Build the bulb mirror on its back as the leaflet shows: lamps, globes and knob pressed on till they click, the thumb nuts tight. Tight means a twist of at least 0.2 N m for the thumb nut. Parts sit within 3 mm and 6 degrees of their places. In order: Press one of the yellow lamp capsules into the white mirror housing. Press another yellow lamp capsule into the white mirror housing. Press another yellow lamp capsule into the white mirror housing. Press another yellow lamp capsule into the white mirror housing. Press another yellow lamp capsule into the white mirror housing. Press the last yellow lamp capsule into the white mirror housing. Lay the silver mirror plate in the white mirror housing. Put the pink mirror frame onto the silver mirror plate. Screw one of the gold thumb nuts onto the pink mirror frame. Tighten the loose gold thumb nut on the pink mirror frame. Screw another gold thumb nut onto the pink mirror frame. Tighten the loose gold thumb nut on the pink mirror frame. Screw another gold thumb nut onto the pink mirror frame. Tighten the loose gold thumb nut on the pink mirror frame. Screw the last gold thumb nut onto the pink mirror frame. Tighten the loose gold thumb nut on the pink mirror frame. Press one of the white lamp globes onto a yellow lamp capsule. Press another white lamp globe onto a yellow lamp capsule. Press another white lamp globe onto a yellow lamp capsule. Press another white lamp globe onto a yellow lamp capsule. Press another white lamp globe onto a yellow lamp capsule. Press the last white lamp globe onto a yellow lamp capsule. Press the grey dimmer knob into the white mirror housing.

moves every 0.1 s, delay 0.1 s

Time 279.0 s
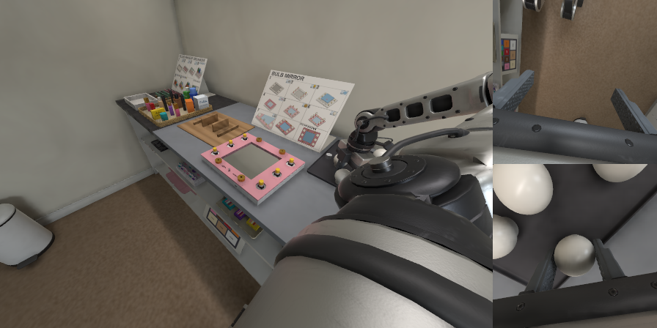C539 R585602355500600500512500401050e600505297 L419512236500600500432500427110e402488174 E452539

R495470500
R488464501499499500500
R475467503499498500500
R463477503500497500500e496497505
R454489504500497500500
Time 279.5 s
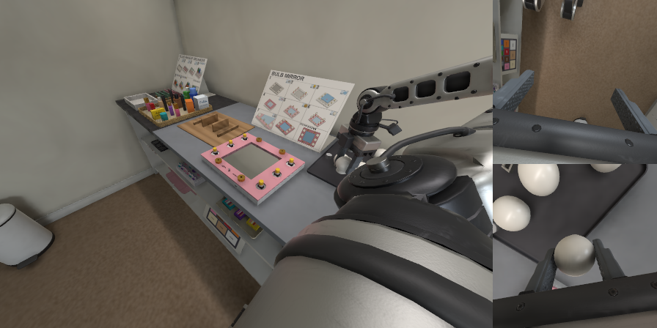C539 R577586356500600500514500401050e598500295 L419512236500600500432500427110e402488174 E452539

R451497504500497500500
R449501504500496500500
R449501504500496501500
R449500504500496501500
R450500504500497501500e490522531
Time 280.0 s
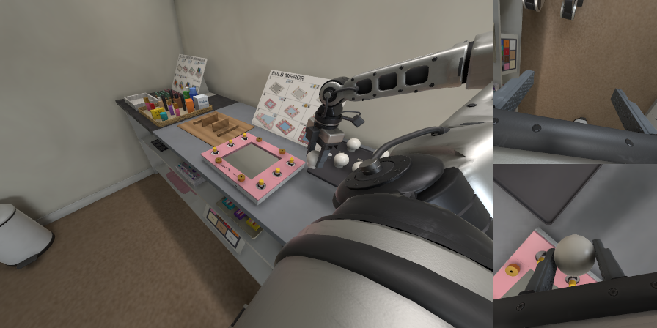C539 R551584358501600500521500402050e594504309 L419512236500600500432500427110e402488174 E452539

R451501504500497500500e489529533
R455501504500497500500
R468505503500498500500
R482509501
R492507501500499501500
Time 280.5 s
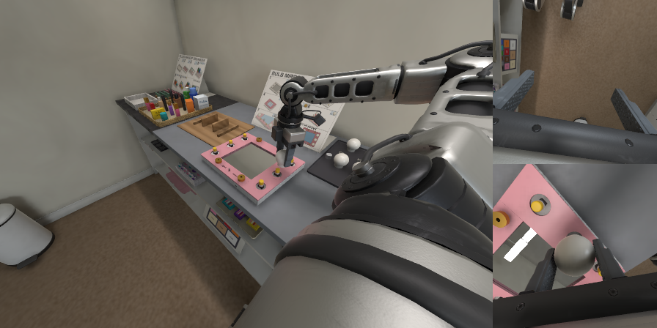C539 R529586360501600500525499403050e588518323 L419512236500600500432500427110e402488174 E452539

hold
hold
hold
R501506499
R501513498
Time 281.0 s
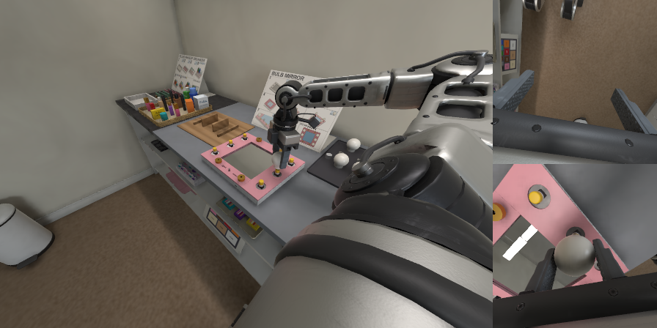C539 R528587360500600500526500403050e588519323 L419512236500600500432500427110e402488174 E452539

R500515498
R500513499
R500508500
hold
hold
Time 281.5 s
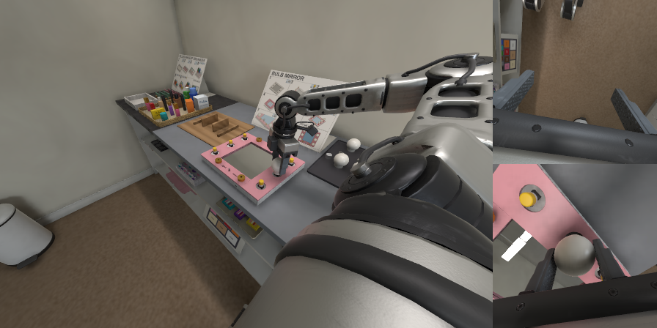C539 R528593359500600500526500403050e588519324 L419512236500600500432500427110e402488174 E452539

hold
R499503500
R499505501
R500506501
R500505500
hold
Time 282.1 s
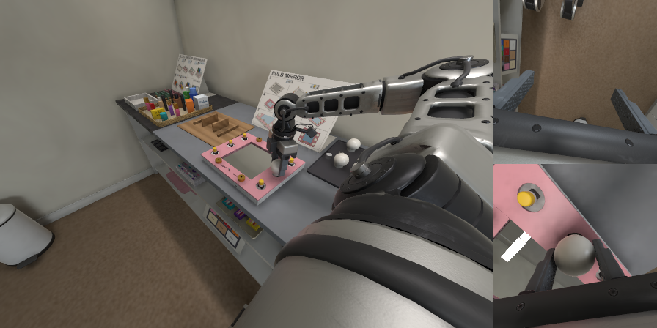C539 R528595360500600500526500403050e587520324 L419512236500600500432500427110e402488174 E452539

hold
hold
R500504500
R500508500
R500510500
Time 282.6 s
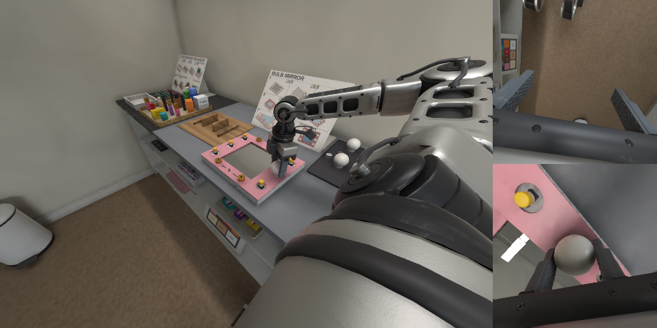C539 R528597360500600500526500403050e587521325 L419512236500600500432500427110e402488174 E452539

R500512500
R500513500
R500511500
R500507500
R500502499
R500499500
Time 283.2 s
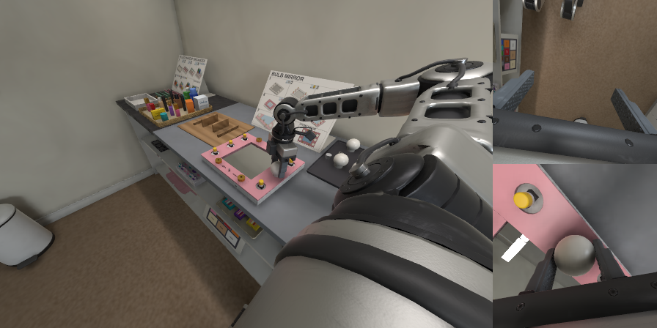C539 R528597360500600500526500403050e587521325 L419512236500600500432500427110e402488174 E452539

R499498500
R499497500
hold
hold
R500498500500500500516
R500499500
